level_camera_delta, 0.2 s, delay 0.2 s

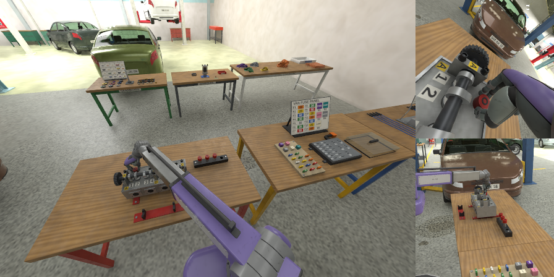R -482 766 549, 2 100 2, -100 2 -5, 25, tips 15 25 122, 24 64 123, 4 65 123, -8 28 65, -18 31 57. Base. Camera 904, 0 67 75, 100 0 0

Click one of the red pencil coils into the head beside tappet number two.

R513463504500500500503t500498499i500504500m500504499r500500500l501500500 B500500500
